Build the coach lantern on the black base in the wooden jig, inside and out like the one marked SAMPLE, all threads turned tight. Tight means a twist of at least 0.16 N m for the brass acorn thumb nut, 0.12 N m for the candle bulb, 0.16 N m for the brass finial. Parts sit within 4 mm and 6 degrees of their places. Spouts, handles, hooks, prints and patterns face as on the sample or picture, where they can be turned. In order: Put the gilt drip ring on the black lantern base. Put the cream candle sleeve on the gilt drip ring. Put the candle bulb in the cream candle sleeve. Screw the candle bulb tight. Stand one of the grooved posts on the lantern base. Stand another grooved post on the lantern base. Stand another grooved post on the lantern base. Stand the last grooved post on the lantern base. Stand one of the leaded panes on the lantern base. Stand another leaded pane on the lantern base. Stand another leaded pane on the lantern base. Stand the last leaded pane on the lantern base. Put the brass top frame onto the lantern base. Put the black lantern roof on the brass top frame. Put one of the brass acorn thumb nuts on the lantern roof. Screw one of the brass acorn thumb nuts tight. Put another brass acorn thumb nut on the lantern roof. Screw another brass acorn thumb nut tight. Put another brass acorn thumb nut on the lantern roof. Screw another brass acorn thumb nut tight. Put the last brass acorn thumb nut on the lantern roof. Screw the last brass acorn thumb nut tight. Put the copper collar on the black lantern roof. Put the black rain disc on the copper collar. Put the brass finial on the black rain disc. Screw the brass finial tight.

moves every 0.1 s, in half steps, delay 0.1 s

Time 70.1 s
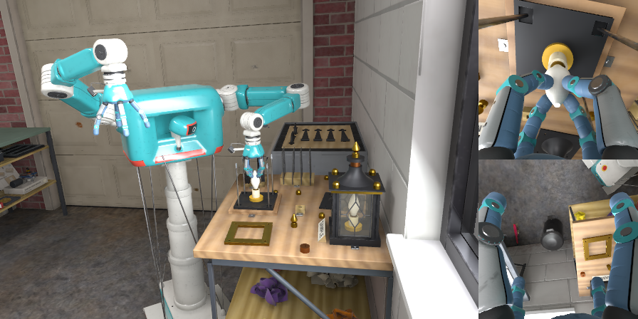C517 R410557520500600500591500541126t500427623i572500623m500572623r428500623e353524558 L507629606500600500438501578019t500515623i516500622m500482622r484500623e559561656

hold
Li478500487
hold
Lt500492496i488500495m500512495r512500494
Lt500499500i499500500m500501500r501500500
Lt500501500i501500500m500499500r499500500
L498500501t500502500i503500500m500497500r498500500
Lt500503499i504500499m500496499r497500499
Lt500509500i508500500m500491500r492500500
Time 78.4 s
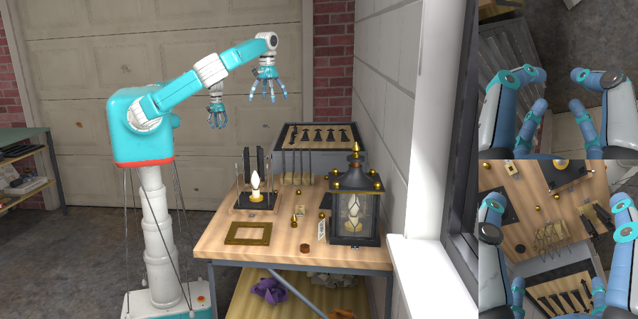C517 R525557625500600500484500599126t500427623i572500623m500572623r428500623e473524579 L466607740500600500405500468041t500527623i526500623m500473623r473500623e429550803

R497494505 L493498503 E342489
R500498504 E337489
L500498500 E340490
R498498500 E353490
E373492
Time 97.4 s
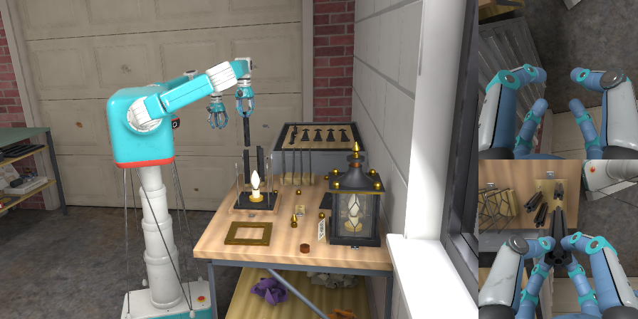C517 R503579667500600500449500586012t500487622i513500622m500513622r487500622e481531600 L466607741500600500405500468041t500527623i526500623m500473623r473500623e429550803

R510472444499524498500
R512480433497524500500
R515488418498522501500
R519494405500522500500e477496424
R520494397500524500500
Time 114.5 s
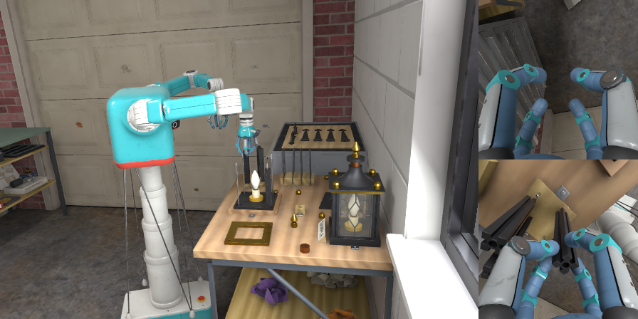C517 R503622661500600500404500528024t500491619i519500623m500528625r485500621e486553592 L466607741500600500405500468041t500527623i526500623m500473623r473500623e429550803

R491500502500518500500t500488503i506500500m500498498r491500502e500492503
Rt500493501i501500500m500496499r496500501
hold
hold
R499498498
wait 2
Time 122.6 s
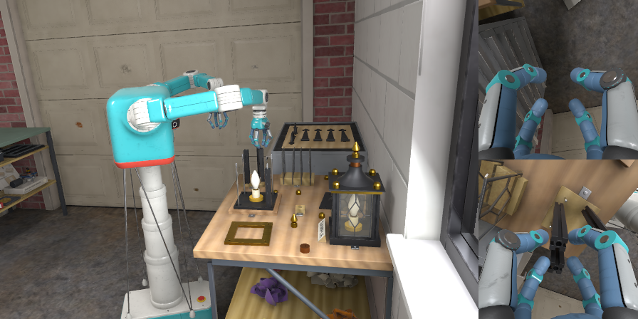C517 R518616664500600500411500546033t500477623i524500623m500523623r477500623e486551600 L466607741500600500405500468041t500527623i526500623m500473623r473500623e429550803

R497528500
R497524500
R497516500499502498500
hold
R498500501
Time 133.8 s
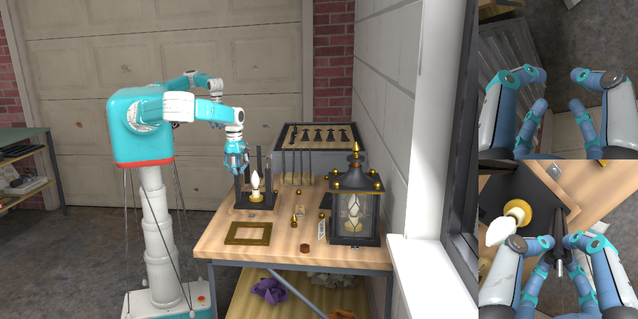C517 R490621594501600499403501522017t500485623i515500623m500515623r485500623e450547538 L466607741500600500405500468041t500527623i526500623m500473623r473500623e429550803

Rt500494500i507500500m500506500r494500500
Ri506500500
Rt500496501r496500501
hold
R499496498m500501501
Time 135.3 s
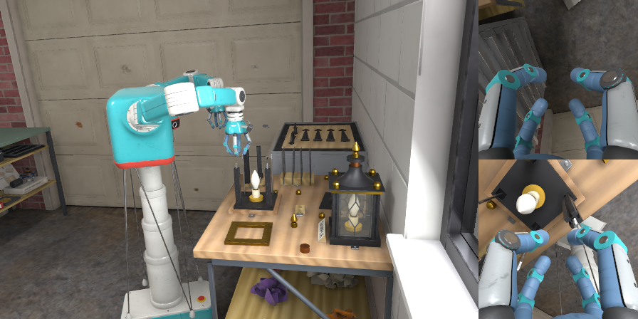C517 R493603602501600499401501515032t500477623i522500623m500522623r478500623e452541541 L466607741500600500405500468041t500527623i526500623m500473623r473500623e429550803

R523502576501492502500
R527508588501492502500
R528510597500492500500
R529512598500494500500
R529512598502492499500e557508585
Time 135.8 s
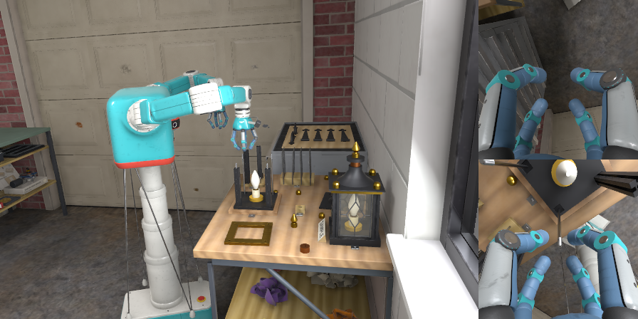C517 R500605624500600499400500508032t500477623i522500623m500522623r478500623e469544557 L466607741500600500405500468041t500527623i526500623m500473623r473500623e429550803

R528512597502492499500
R529510598502492499500
R529512598500492500500
R529512598500492500500
R528512597502494499500
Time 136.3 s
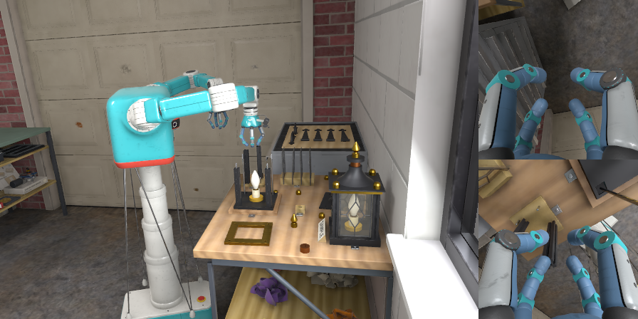C517 R509609651500600499400500501032t500477623i522500623m500522623r478500623e483547582 L466607741500600500405500468041t500527623i526500623m500473623r473500623e429550803

R527510592502494499500
R523508583502492499500
R517506562502492499500
R510504540
R505500519
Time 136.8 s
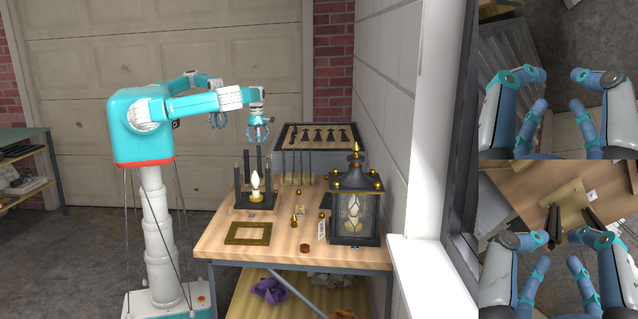C517 R516612672500600500400500494032t500477623i522500623m500522623r478500623e486552605 L466607741500600500405500468041t500527623i526500623m500473623r473500623e429550803

hold
hold
hold
R497510500
R497524500
R497532500
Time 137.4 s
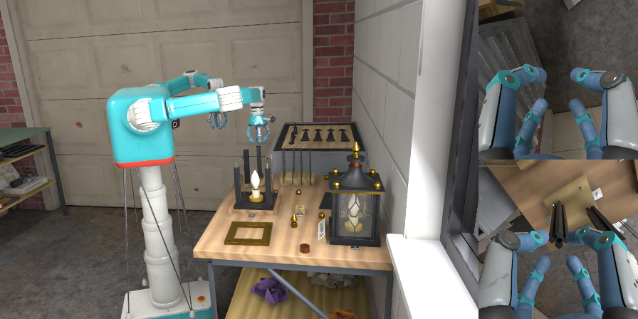C517 R516613674500600500400500494032t500477623i522500623m500522623r478500623e486553608 L466607741500600500405500468041t500527623i526500623m500473623r473500623e429550803

R497530500500502500500
R497524500
R499518498
hold
hold
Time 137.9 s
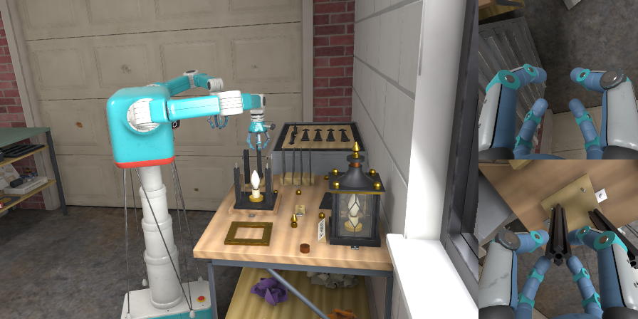C517 R516621674500600500400500495032t500477623i522500623m500522623r478500623e487557608 L466607741500600500405500468041t500527623i526500623m500473623r473500623e429550803

hold
Rt500504500i496500500m500494499r504500500
hold
Rt500504500i496500500m500495500r505500500
Rt500504500i496500500m500496500r505500500
Rt500504500i496500500m500496500r505500500
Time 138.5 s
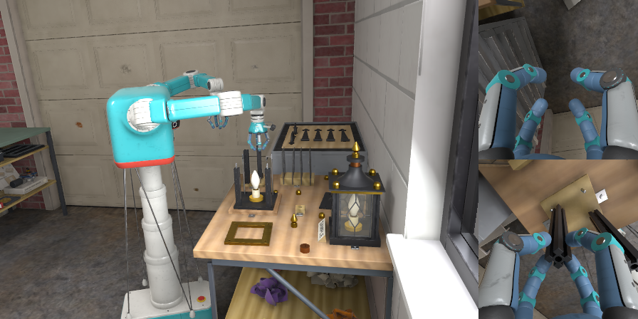C517 R516622673500600500400500495023t500481623i519500623m500517623r481500623e487557608 L466607741500600500405500468041t500527623i526500623m500473623r473500623e429550803

Rt500504500i496500500m500495500r505500500
Rt500504500i496500500m500495500r505500500
Rt500499500i495500500m500500499r501500500
Rt500504498i494500497m500493496r507500496
Rt500513493i483500490m500481489r519500489
Rt500520488i473500481m500471481r529500480
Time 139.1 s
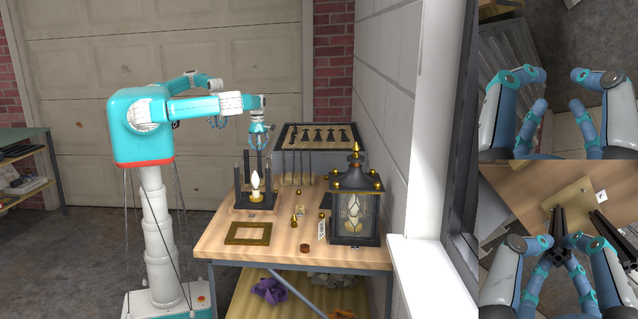C517 R516622673500600500400500495016t500485623i515500623m500514623r486500623e487557608 L466607741500600500405500468041t500527623i526500623m500473623r473500623e429550803

Rt500521486i472500479m500470478r531500477
R497488500t500520487i473500480r530500478
R497474500t500519488i473500481m500471479
R498460501
R497452500
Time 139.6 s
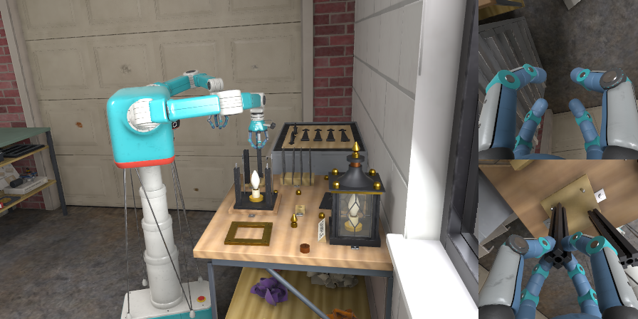C517 R516619673500600500400500495012t500487622i513500622m500513622r487500623e487556608 L466607741500600500405500468041t500527623i526500623m500473623r473500623e429550803

R498444497499492498500
R500434493499478498500
R499430486500468500500
R501432479500464500500
R503438470500464500500
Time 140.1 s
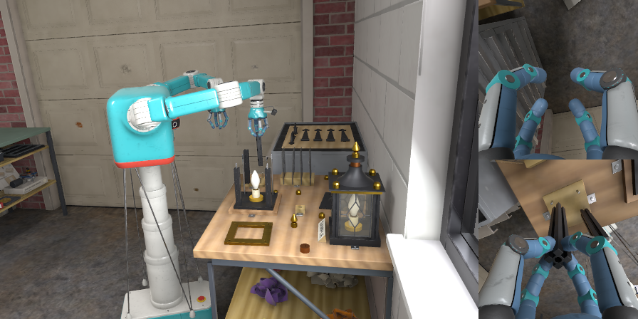C517 R516603671501600500402501478012t500487622i513500622m500513622r487500623e486548606 L466607741500600500405500468041t500527623i526500623m500473623r473500623e429550803

R505442461500464500500
R508446454500464500500
R507452447498462501500
R508458438498462501500
R509462433500464500500
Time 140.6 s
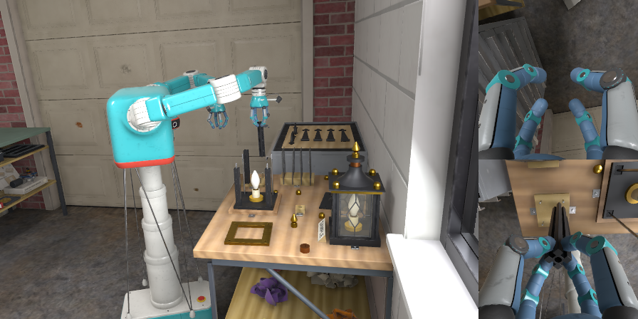C517 R518590660500600500416500446012t500487622i513500622m500513622r487500623e485542598 L466607741500600500405500468041t500527623i526500623m500473623r473500623e429550803

R511466429500464500500
R511468426500464500500
R511468426500464500500
R511466426500462500500
R511466429500462500500
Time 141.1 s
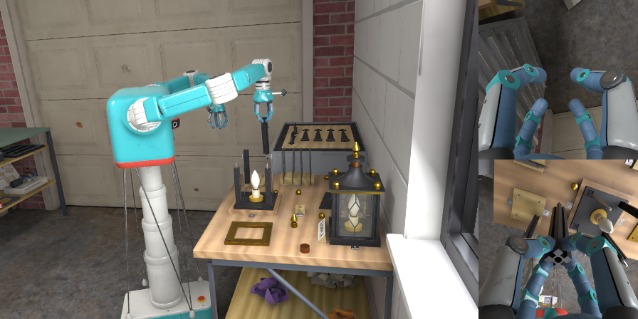C517 R522581640500600500438500421012t500487622i513500622m500513622r487500623e481540583 L466607741500600500405500468041t500527623i526500623m500473623r473500623e429550803

R511468426497464500500
R511468429497464500500
R509468433500462500500
R508474444500466500500
R507480460500474500500
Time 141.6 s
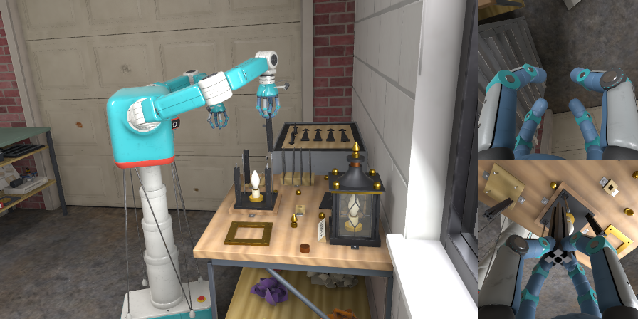C517 R525574621500600500468500405012t500487622i513500622m500513622r487500623e477538572 L466607741500600500405500468041t500527623i526500623m500473623r473500623e429550803

R503486478500482500500i474501482m499471479r530501477
Ri474501482m499471479r530501477
Ri474501482m499471479r530501477
Ri474501482m499471479r530501478
Ri474501482m499471479r530501478
R500500500i474501482m498471479r530501478
R502506503i474501482m498471479r530501477
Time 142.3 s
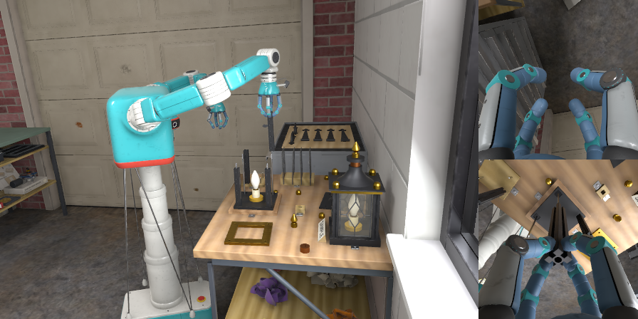C517 R526572617500600500479500402012t500487622i513500622m500513622r487500623e475538570 L466607741500600500405500468041t500527623i526500623m500473623r473500623e429550803

R504510505500502500500i474501482m498471479r530501477
R502510503i474501482m498471479r530501477
R500508503i474501482m498471479r530501477
R498508501i474501482m498471479r530501477
R497508500i474501482m498471479r530501477
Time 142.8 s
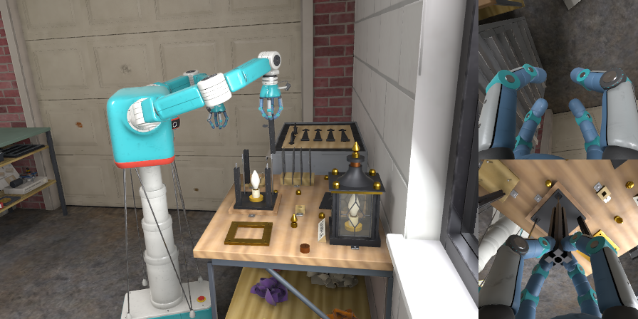C517 R527575618500600500478500403012t500487622i513500622m500513622r487500623e476539570 L466607741500600500405500468041t500527623i526500623m500473623r473500623e429550803

R497510500i474501482m498471479r530501477
R499512498i474501482m498471479r530501478
Ri474501482m498471479r530501478
Ri474501482m498471480r530501478
Ri474501482m498471480r530501478
Ri474501482m498471480r530501478
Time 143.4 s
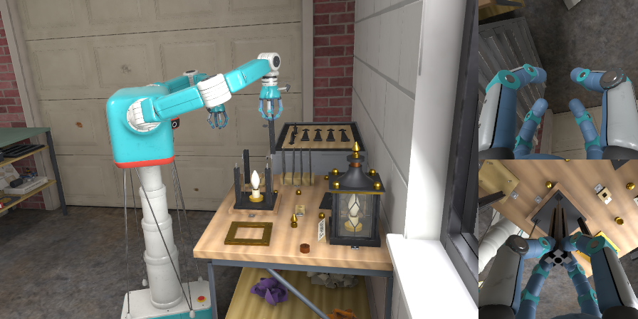C517 R527576618501600500478500403012t500487622i513500622m500513622r487500622e476540570 L466607741500600500405500468041t500527623i526500623m500473623r473500623e429550803

R499506498i474501482m498471480r530501478
R499498498i474501482m498471480r530501478
R499490498i474501482m498471480r530501478
R499482498i474501482m498471479r530501478
R497480500i474502482m498471479r530501477
Ri474502482m498471479r530501477
Ri474502482m498471479r530502477
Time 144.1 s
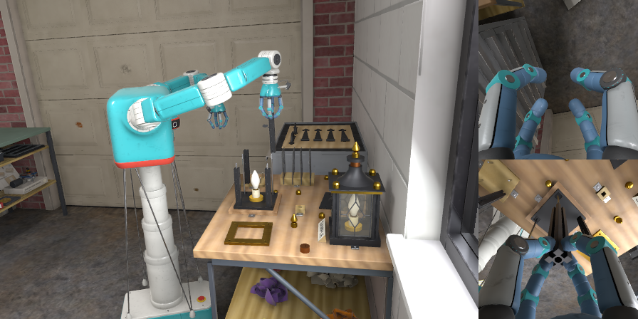C517 R527573618500600500478500403012t500487622i513500622m500513622r487500622e476539571 L466607741500600500405500468041t500527623i526500623m500473623r473500623e429550803

Ri474502482m498471479r530502477
Ri474502482m498471479r530502477
R498498501i474502482m498471479r530502477
R501500502500502500500i474502482m498471479r530502477
R504504502i474502482m498471479r530502477
R501508502i474502482m498471479r530502477
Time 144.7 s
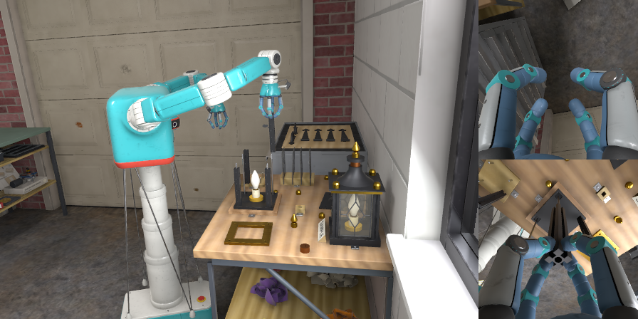C517 R527573618500600500477500403012t500487622i513500622m500513622r487500622e476539571 L466607741500600500405500468041t500527623i526500623m500473623r473500623e429550803

R498510501i474502482m498471479r530502477
R497510500i474502482m497471479r530502477
R497508500t499518488i474502482m497471479r530502477
Rt499518488i474502482m497471479r530502477
Ri474502482m497471479r530502477
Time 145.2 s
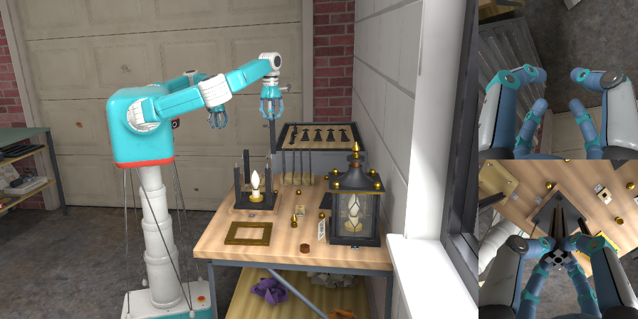C517 R528575619500600500477500403012t500487622i513500622m500513622r487500622e477540571 L466607741500600500405500468041t500527623i526500623m500473623r473500623e429550803

Rt499518489i474502483m497471480r530502478
Rt499518489i474502483m497471480r530502478
R499502498t499518489i474502483m497471480r530502478
R499494498t499518489i474502482m497471479r530502478
R499486498t499518489i474502482m497471479r530502478e497488502
R497480500t499518489i474502482m497471479r530502477
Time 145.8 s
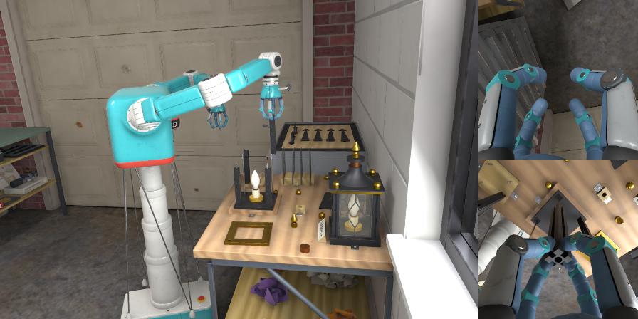C517 R528575619500600500477500403012t500487622i513500622m500513622r487500622e477539571 L466607741500600500405500468041t500527623i526500623m500473623r473500623e429550803

R497480500t499518489i474502482m497471479r530502477
R497488500t499518489i474502482m497471479r530502477
Rt499518489i474502482m497471479r530502477
Rt499518489i474502482m497471479r530502477
Rt499518489i474502482m497471479r530502477
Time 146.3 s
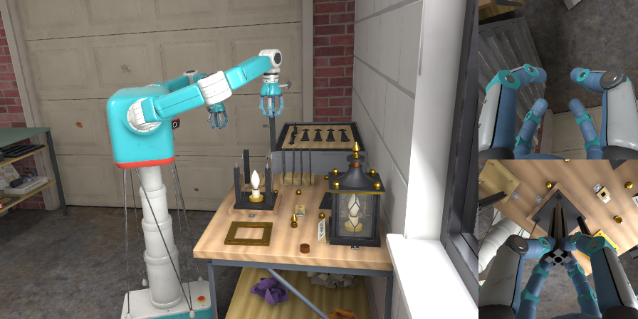C517 R528573618500600500477500403012t500487622i513500622m500513622r487500622e476537572 L466607741500600500405500468041t500527623i526500623m500473623r473500623e429550803

R496496498502502496500t499518489i474502482m497471479r530502477
R495498496505504494500t499518489i474502482m497471479r530502477
R496500495507504492500t499518489i474502482m497471479r530502477
R496502498505502494500t499518489i474502482m497471479r530502477
R497504500t499518489i474502482m497471479r530502477
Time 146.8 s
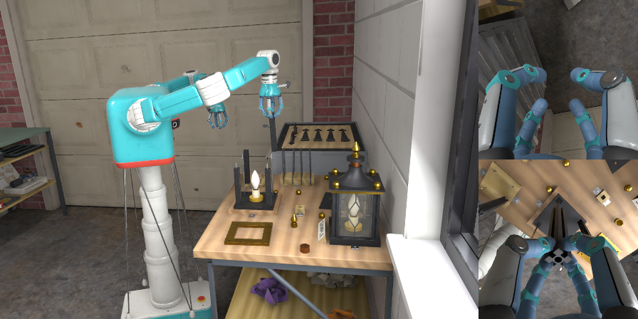C517 R528573618504600503475504403012t500487622i513500622m500513622r487500622e475538569 L466607741500600500405500468041t500527623i526500623m500473623r473500623e429550803

R497508500t499518489i474502482m497471479r530502477
R497508500t499518489i474502482m497471479r530502477
R497508500t499518489i474502482m497471479r530502477
R497506500t499518489i474502482m497471479r530502477
Rt499518489i474502482m497471479r530502477
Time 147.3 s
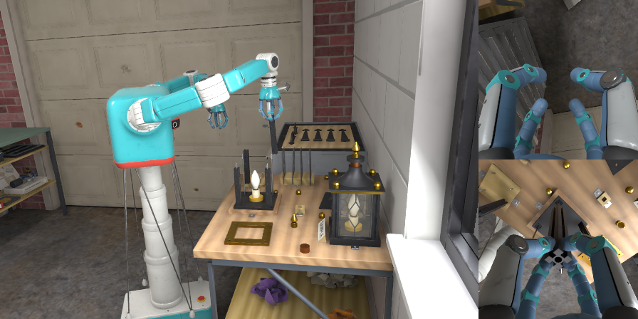C517 R527576618505600504475505403012t500487622i513500622m500513622r487500622e475539567 L466607741500600500405500468041t500527623i526500623m500473623r473500623e429550803

Rt499518489i474502482m497471479r530502477
Rt499518489i474502482m497471479r530502477
Rt499518489i474502482m497471479r530502477
R500502500t499518489i474502482m497471479r530502477
R500514500t499518489i474502482m497471479r530502477
R497530500t499518489i474502482m497471479r530502477
R497546500t499518489i474502482m497471479r530502477
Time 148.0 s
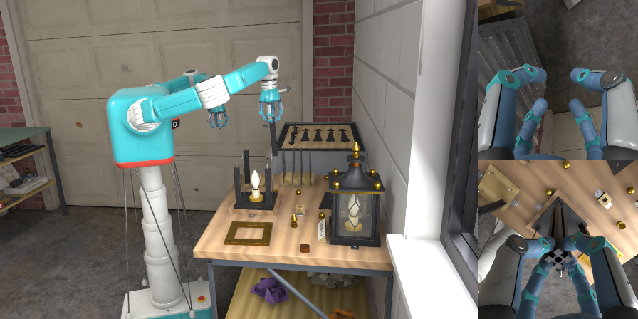C517 R528579618505600504475505403012t500487622i513500622m500513622r487500622e475540567 L466607741500600500405500468041t500527623i526500623m500473623r473500623e429550803

R497556500t499518489i474502482m497471479r530502477
R499564498t499518489i474502482m497471479r530502477
R499566498t499518489i474502482m497471479r530502477
R497566500t499518489i474502482m497471479r530502477
R497566500t499518489i474502482m497471479r530502477
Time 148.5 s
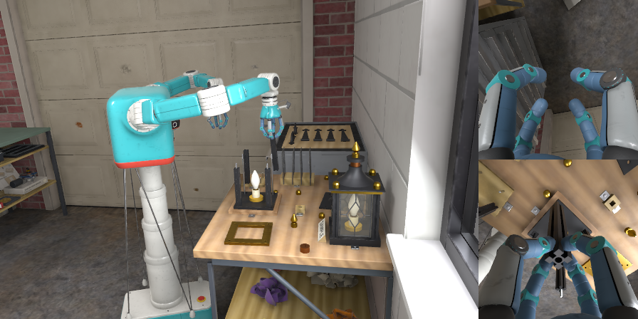C517 R528596618505600503475505403012t500487622i513500622m500513622r487500622e475547564 L466607741500600500405500468041t500527623i526500623m500473623r473500623e429550803

R497568500t499518489i474502482m497471479r530502477
R499564498t499518489i474502482m497471479r530502477
R498554497t499518489i474502482m497471479r530502477
R497544492500500500500t499518489i474502482m497471479r530502477
R494538489502500499500t499518489i474502483m497472480r530502477
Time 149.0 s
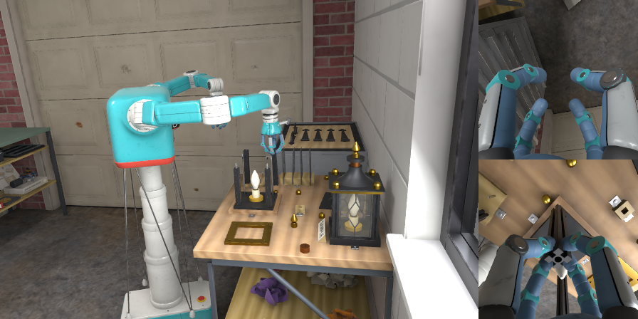C517 R528611619506600504475506403012t500487622i513500622m500512622r487500622e476555564 L466607741500600500405500468041t500527623i526500623m500473623r473500623e429550803

R494532489502502496500t499518489i474502483m497472480r530502477
R496518491t499519488i474502482m497472480r530502477
R496510491497498502500t499519488i474502482m497472480r530502477
R496506491493494508500t499519488i474502482m497472480r530502477
R496502491494498509500t499519488i474502482m497472480r530502477
